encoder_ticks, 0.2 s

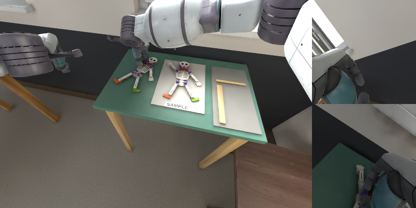R joints 132 12 -111 84 59 -72 98, 868 93 17, 0 0 -100, 96 -27 0, 1, tips 24 43 133, 27 74 135, 9 55 81. L joints 146 73 -118 135 25 -86 99, 688 381 149, 36 22 -91, -79 -45 -42, 8, tips 25 -38 133, 26 -79 136, 9 -54 93. Torso joints 275. Base. Camera 252 1 473, 59 1 -81, 2 -100 0
3555,2185,783,3009,2722,1229,3167,1,24,43,133,27,74,135,9,55,81,3714,2882,701,3588,2336,1068,3179,8,25,-38,133,26,-79,136,9,-54,93,275,0,0,2048

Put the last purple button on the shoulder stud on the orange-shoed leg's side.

3551,2185,782,3008,2717,1231,3170,1,25,46,132,28,71,134,9,55,81,3714,2882,701,3588,2336,1068,3179,9,25,-38,133,26,-79,136,9,-54,93,275,0,0,2048
